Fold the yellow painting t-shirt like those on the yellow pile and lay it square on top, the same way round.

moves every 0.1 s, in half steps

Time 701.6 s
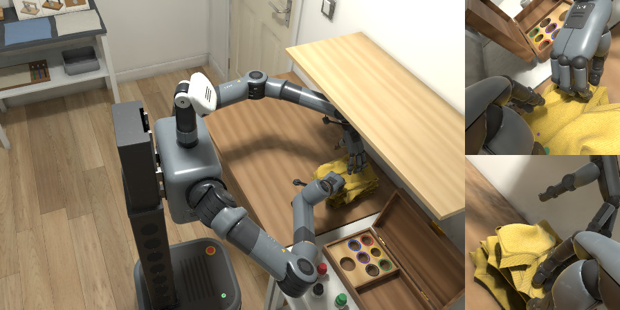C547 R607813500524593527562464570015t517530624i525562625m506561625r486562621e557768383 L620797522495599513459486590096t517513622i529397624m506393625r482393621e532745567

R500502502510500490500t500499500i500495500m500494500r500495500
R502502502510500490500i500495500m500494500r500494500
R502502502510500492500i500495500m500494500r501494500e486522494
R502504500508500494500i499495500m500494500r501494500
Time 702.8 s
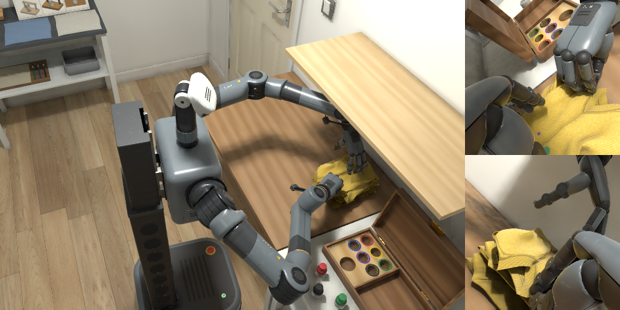C547 R607813500531588535558453566000t517534623i523546623m506548625r487548621e552775381 L620797522495599513459486590096t517513622i529397624m506393625r482393621e532745567

hold
Rt506535482m500488493
Rt506535482i499485491
hold
Rt507535482
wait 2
R500498500502500498500
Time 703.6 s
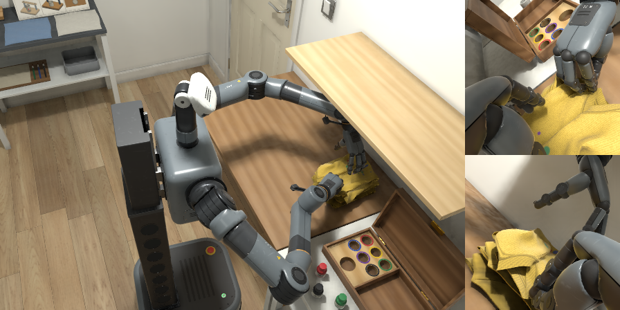C547 R608813500531588535558453567000t515538622i523542622m506548624r487548620e552775381 L620797522495599513459486590096t517513622i529397624m506393625r482393621e532745567

R500492498502502496500
R500484500504502496500t507532484i499486492m500489494
R498480500506502496500t505526489i499490494m500491495
R498480500508502494500t504519493i499494497m500493497
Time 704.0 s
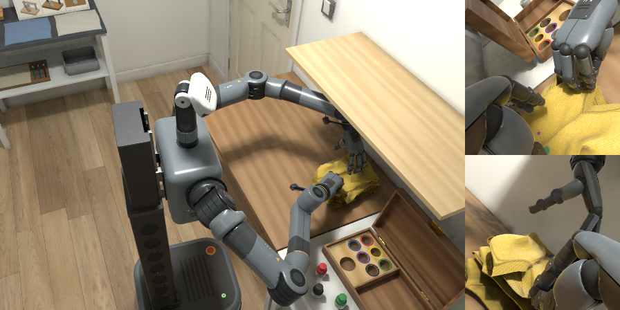C547 R608810500534586538558450564000t515537622i523543622m506549625r487548620e551776380 L620797522495599513459486590096t517513622i529397624m506393625r482393621e532745567

R500480500508502492500t504516495i500495498m500493497
R500482500506504494500
R500480500506504494500
R500482500506502494500
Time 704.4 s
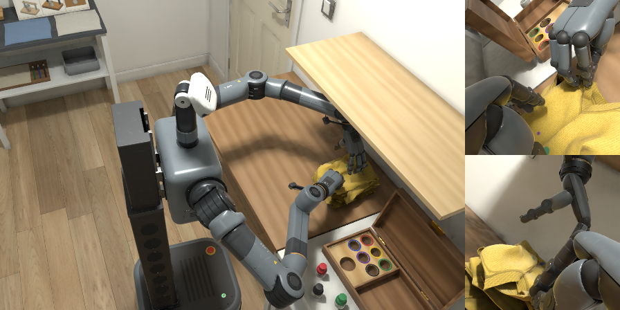C547 R608806500539583541556444560000t514537623i523544623m506550626r487548620e549779380 L620797522495599513459486590096t517513622i529397624m506393625r482393621e532745567

R502484500506502494500t504516494
R500488500506502494500
R500490500
R500496500502500498500
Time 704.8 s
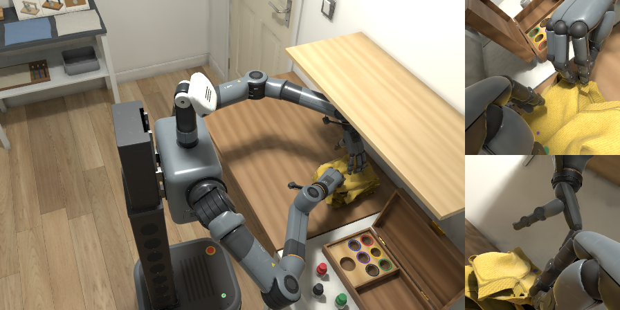C547 R608803500542579544555439557000t514538623i523544623m506550626r487548620e547781379 L620797522495599513459486590096t517513622i529397624m506393625r482393621e532745567

R500498500
hold
hold
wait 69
L504500476502500502500
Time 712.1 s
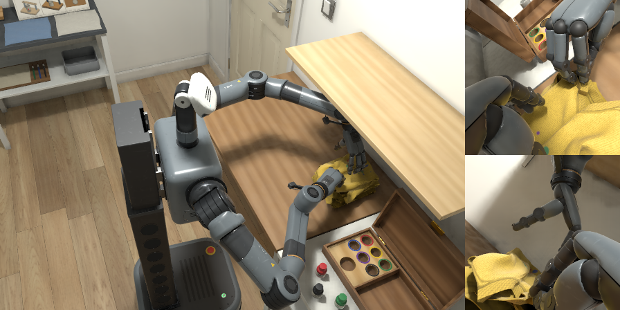C547 R608802500543579544554439557000t514539622i523544623m506551626r487548620e547782379 L620797522495599513459486590096t517513622i529397624m506393625r482393621e532745567

L508502450506500502500
L510502436508500504500
L510502432508498504500e524486444
L508506436510498504500
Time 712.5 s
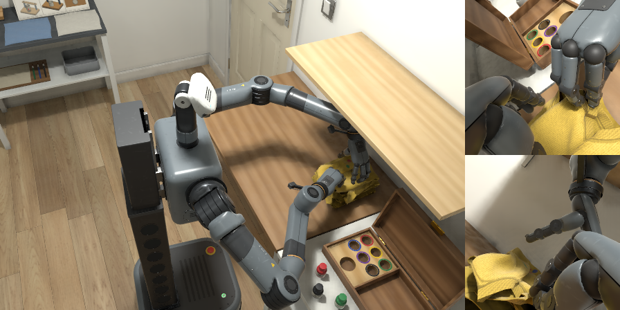C547 R608802500543579544554439557000t514539622i523544623m506551626r487548620e547782379 L622798509491598518460480589096t517513622i529397624m506393625r482393621e537743557

L508510444510498502500
L504516458508498502500
L502520472506498502500
L498524484506498502500
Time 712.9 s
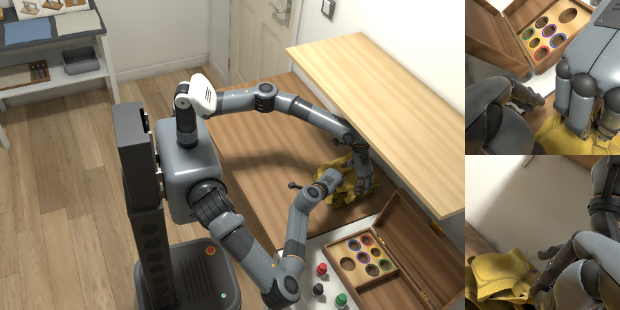C547 R608802500543579544554439557000t514539622i523544623m506551626r487548620e547782379 L623801500488596524459474587096t517513622i529397624m506393625r482393621e540744547

L496526494504498502500
L496524500504500502500
L498520502
L498518502502500500500
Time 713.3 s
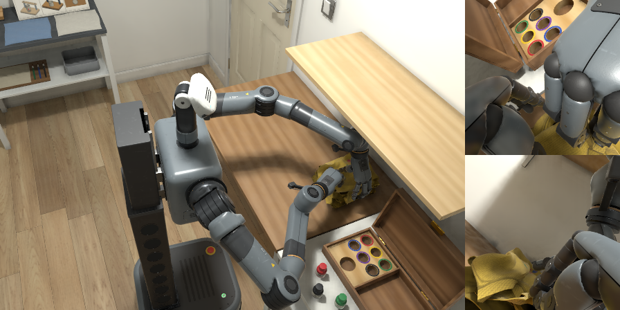C547 R608802500543579544554439557000t514539622i523544623m506551626r487548620e547782379 L622806499487595527459470586096t517513622i529397624m506393625r482393621e541746545

L498514502
L498512502
L498510502
L494504508
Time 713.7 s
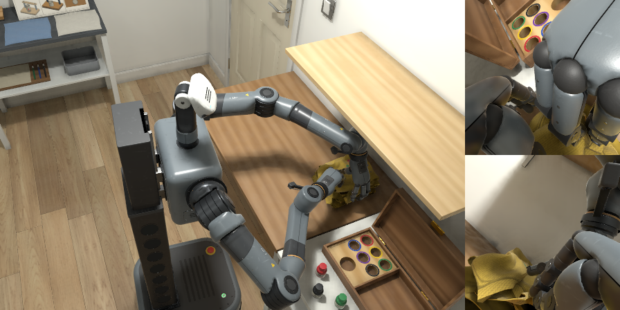C547 R608802500543579544554439557000t514539622i523544623m506551626r487548620e547782379 L622809500487595527459470586096t517513622i529397624m506393625r482393621e541747546

L492498512
L490498518
L490498518500500502500
L490496518
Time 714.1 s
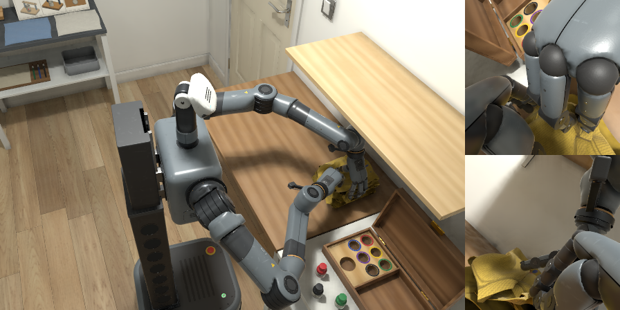C547 R608802500543579544554439557000t514539622i523544623m506551626r487548620e547782379 L620809503487595527459470586096t517513622i529397624m506393625r482393621e539747550

L490496516
L488496518e492492524
L488498518e492490522
L490500518
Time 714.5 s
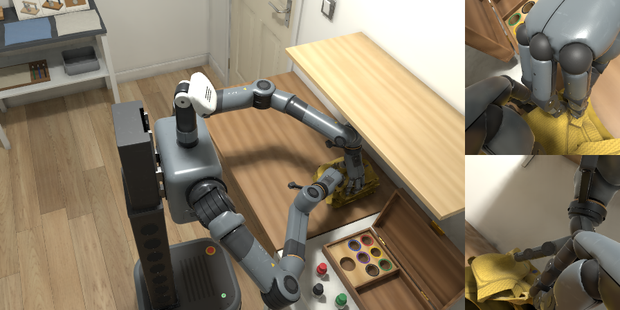C547 R608802500543579544554439557000t514539622i523544623m506551626r487548620e547782379 L618808507487595527459470586096t517513622i529397624m506393625r482393621e538745555

L490500516
L492498514
L492500512
hold
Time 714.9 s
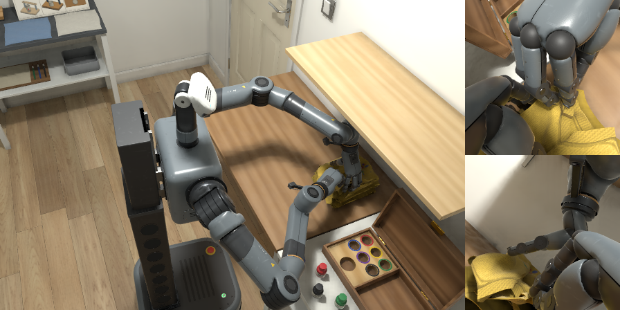C547 R608802500543579544554439557000t514539622i523544623m506551626r487548620e547782379 L616808510486595527459470586096t517513622i529397624m506393625r482393621e536745559

hold
hold
hold
L500494502502500500500
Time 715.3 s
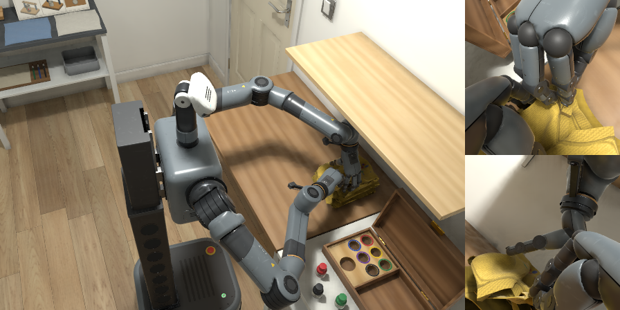C547 R608802500543579544554439557000t514539622i523544623m506551626r487548620e547782379 L616808510486595527459470586096t517513622i529397624m506393625r482393621e536745559

L500488502
L502486498500500498500
L504486492496500498500
L506484490494500498500
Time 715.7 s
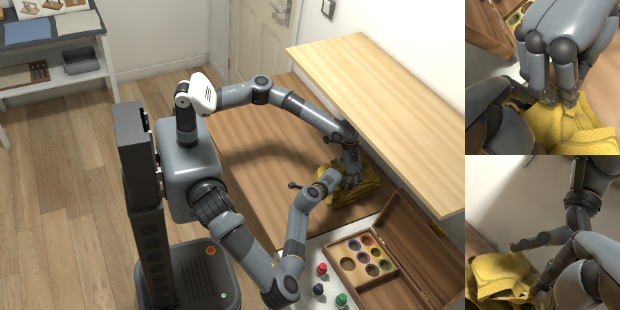C547 R608802500543579544554439557000t514539622i523544623m506551626r487548620e547782379 L616805510487595527458470586096t517513622i529397624m506393625r482393621e536744559

L506484486492500496500
L510480484492500496500
L510478486492500496500
L510474488492500496500
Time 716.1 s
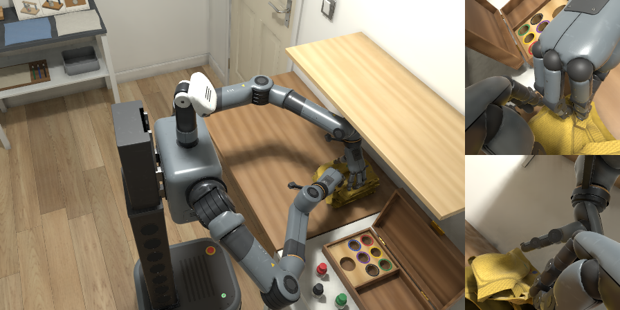C547 R608802500543579544554439557000t514539622i523544623m506551626r487548620e547782379 L618802507489597522458476587096t517513622i529397624m506393625r482393621e536744559

L508472496492500496500
L504472512492500496500
L496476528492500496500
L486484546490500496500e476492548
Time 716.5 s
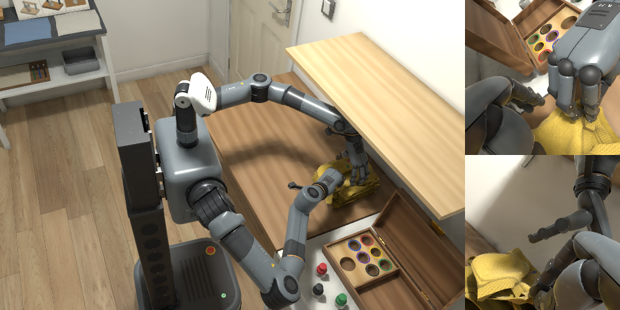C547 R608802500543579544554439557000t514539622i523544623m506551626r487548620e547782379 L619795508493599515457483589096t517513622i529397624m506393625r482393621e535743562

L478492560490500496500
L470496568492498498500
L464502570492500498500
L456506564494500498500
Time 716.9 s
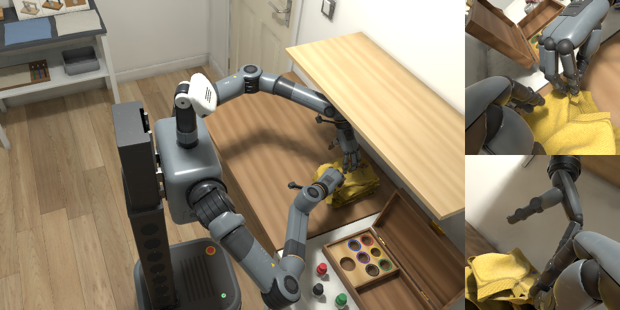C547 R608802500543579544554439557000t514539622i523544623m506551626r487548620e547782379 L614794520496599510456489589096t517513622i529397624m506393625r482393621e526743576

L450508554496500498500
L450512538496500500500
L452518524496500500500
L460522512
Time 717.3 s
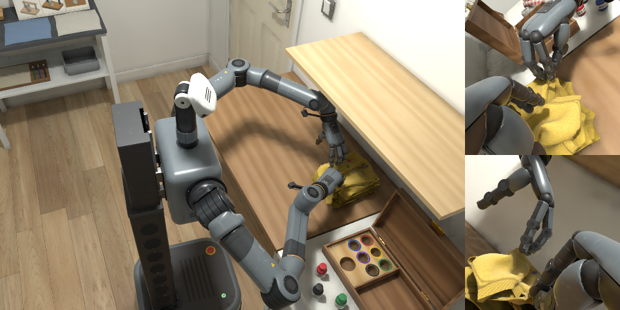C547 R608802500543579544554439557000t514539622i523544623m506551626r487548620e547782379 L602797531498600506456494590096t517513622i529397624m506393625r482393621e514745587

L474522504498500500500e480502516
L488514500e492496506
L496504500
hold
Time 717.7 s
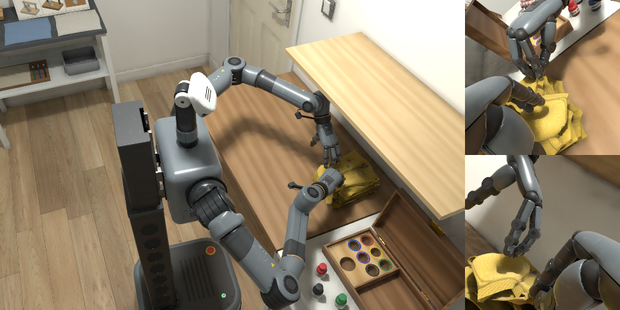C547 R608802500543579544554439557000t514539622i523544623m506551626r487548620e547782379 L599800532498600505456495590096t517513622i529397624m506393625r482393621e511745590

hold
R500498500 L500510498
R500498500502502500500 L498520498
L498526498500500502500
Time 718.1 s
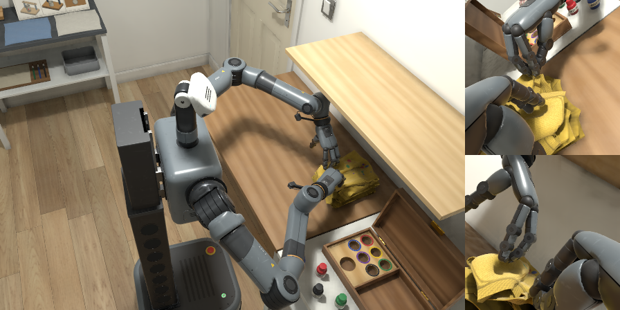C547 R608802500543579544555438556000t514539622i523544623m506551626r487548620e547782379 L599803532498600505456494590096t517513622i529397624m506393625r482393621e512746590

R500500498 L498528498
R502500496 L498526500498500498500
R502500496500504500500 L496524500
R502500494498506502500 L496520502498500500500
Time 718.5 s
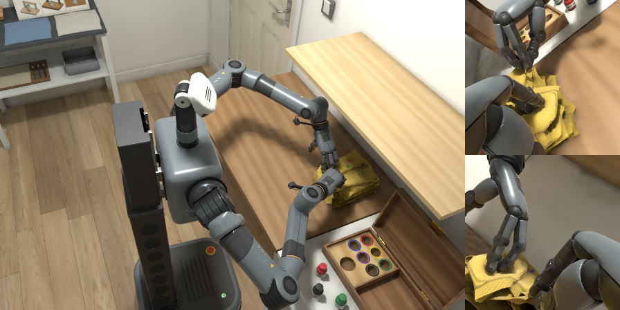C547 R608802500544579544556438555000t514539622i523544623m506551626r487548620e546783379 L598809531498600504456496590096t517513622i529397624m506393625r482393621e511749590

R502502492496504502500 L498514504
R504502492496504502500e508484496 L498510506
R506502490496506504500 L496506508
R508502488496506504500 L496504510
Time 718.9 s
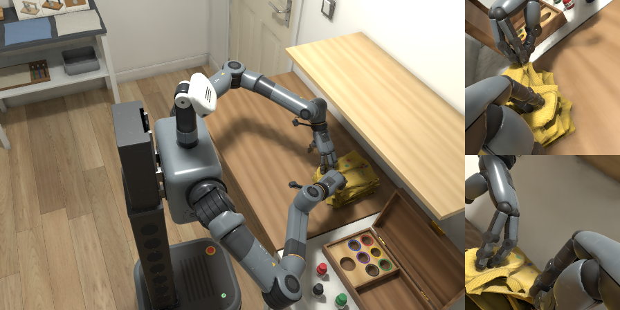C547 R609803497543581540560441555000t514539622i523544623m506551626r487548620e548780379 L598810533498600503456496590096t517513622i529397624m506393625r482393621e511750590

R506504486498508504500 L496502512
R508504486498510504500 L494502512
R508506488496508504500 L494500510r500500501
R506506488496506502500 L496500508
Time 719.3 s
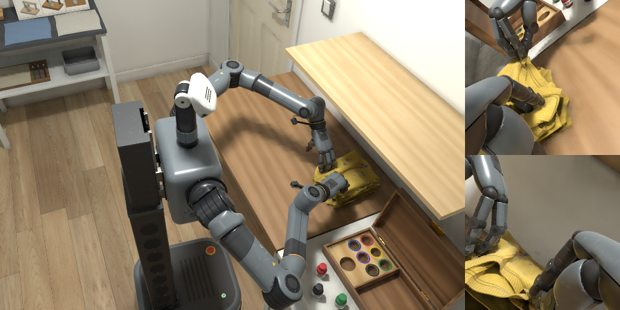C547 R611804494543583535564444552000t514539622i523544623m506551626r487548620e548779378 L597811535498600503456496590096t517513622i529397624m506393625r482392621e509750591

R506508488496506502500 L496500508
R506510490498506504500 L496500508r500501500
R504510494498504504500 L498500506
R504512496496504504500 L498500506r500501500
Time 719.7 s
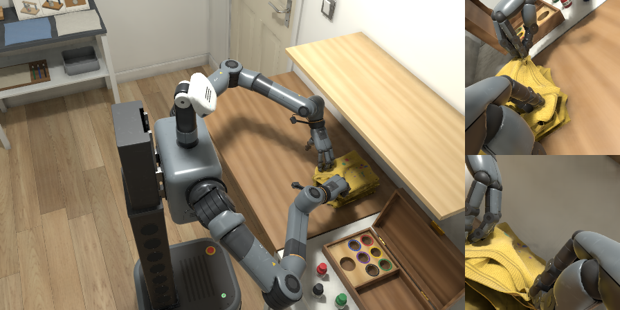C547 R612806492542585532567447551000t514539622i523544623m506551626r487548620e548779378 L596811537498600503456496590096t517513622i529397624m506393625r482393621e508750592

R502512496496504504500 Lr500501500
R502512498498502504500 L498500502
R500512498498502504500 Lm500500499
R500512498
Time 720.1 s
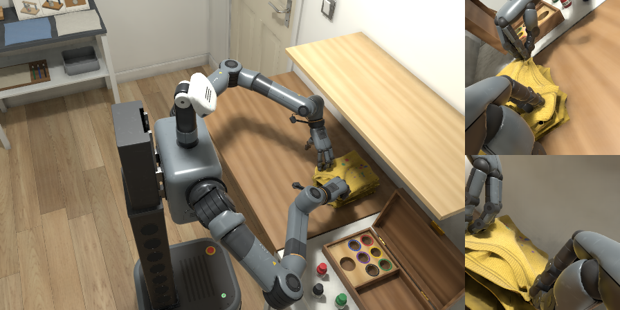C547 R613809492540587530570450550000t514539622i523544623m506551626r487548620e548779379 L596811537498600503456496590096t517513622i529397624m506393624r482393621e508750592

R500512500496500504500
R500512500
R502508500498500502500 Lm500500501
R500506500498500502500
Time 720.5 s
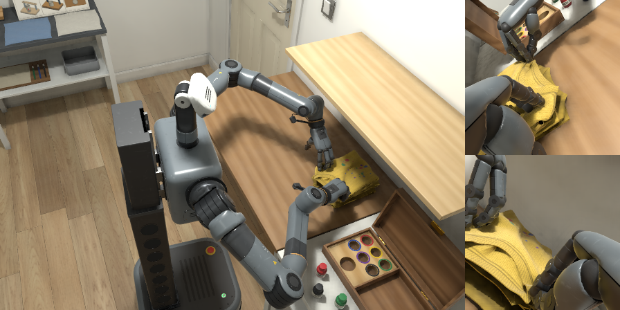C547 R613811492538588528571453552000t514539622i523544623m506551626r487548620e549779379 L596811537498600503456496590096t517513622i529397624m506392624r482393621e508750592

R500504500
hold
hold
hold
L500494500
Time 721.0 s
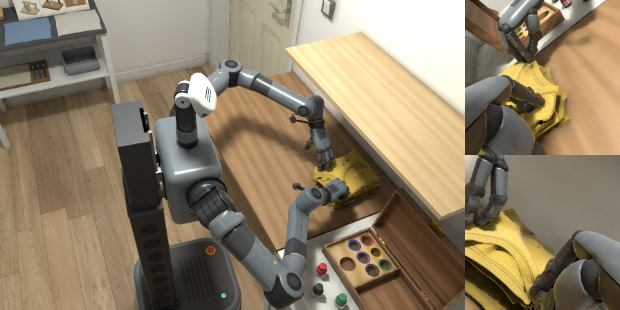C547 R613812492538588527571453552000t514539622i523544623m506551626r487548620e549779379 L596811537498600503456496590096t517513622i529396624m506392625r482393621e508750592

L500486500
L500478500
L500474500
L502476500r500499500e502486500
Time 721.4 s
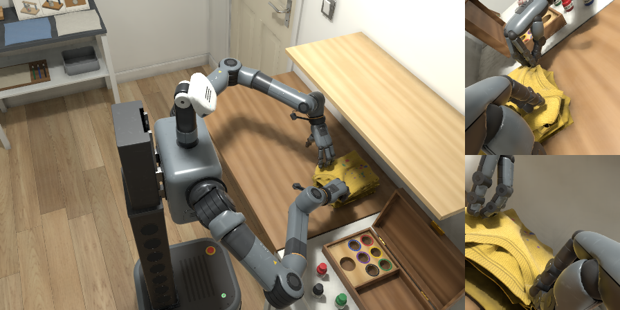C547 R613812492538588527571453552000t514539622i523544623m506551626r487548620e549779379 L596806537498600503456496590096t517513622i529396624m506392625r482394621e507748592

L504478500e504486498
L510478498e508490496
L514476496502498500500e512488492
L522476496
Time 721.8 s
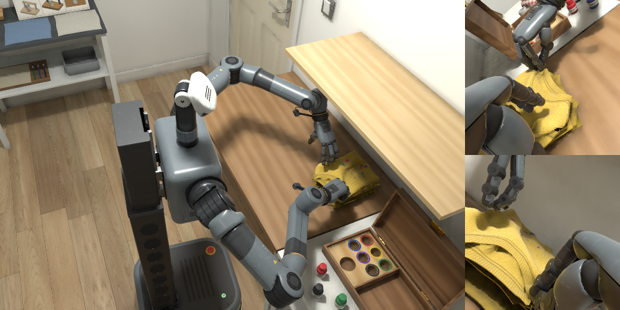C547 R613812492538588527571453552000t514539622i523544623m506551626r487548620e549779380 L598801537498600504456495589096t517513622i529396624m506393625r482392621e509745591

L528478496
L536480494502498500500
L538486494
L540488494502498500500
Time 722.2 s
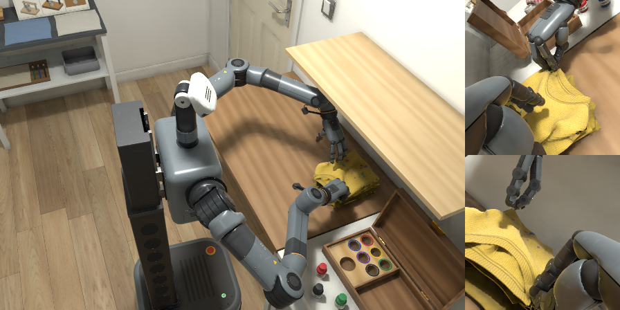C547 R613812492538588527571453552000t514539622i523544623m506551626r487548620e549779379 L605797536497600505455494589096t517513622i529396624m506393625r482392621e515745587

L540492496
L536496498
L532498498502498498500
L526498498
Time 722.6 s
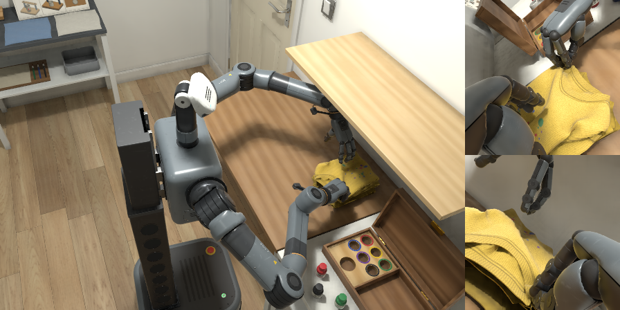C547 R613812492538588527571453552000t514539622i523544623m506551626r487548620e549779379 L614796535497600506454493588096t517513622i529396624m506393625r482392621e521745581

L518500500
L510500500500500500500
hold
hold
hold
